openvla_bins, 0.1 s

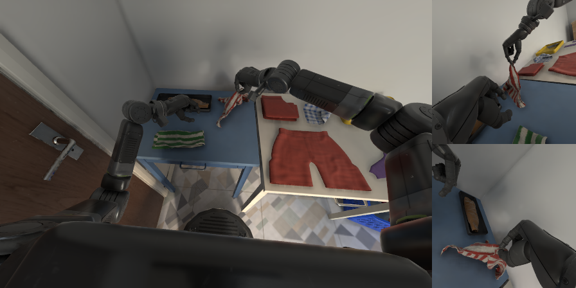R 102 -232 625, -10 18 98, -66 -75 7, 0, tips 14 38 123, 17 52 124, 7 45 62, -11 43 55, -22 42 51. L -88 -120 604, 47 32 82, -54 84 -2, 14, tips 15 -26 123, 15 -67 125, 6 -44 74, -10 -40 66, -21 -39 59. Base. Head 5 55. Camera 1373, 0 -54 -84

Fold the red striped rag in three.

129 127 121 127 127 137 0 128 128 128 128 128 128 128 128 128 128 128 128 128 128 128 129 128 126 127 130 126 46 128 128 128 128 128 128 128 128 128 128 128 128 128 128 128 128 128 128 128 128
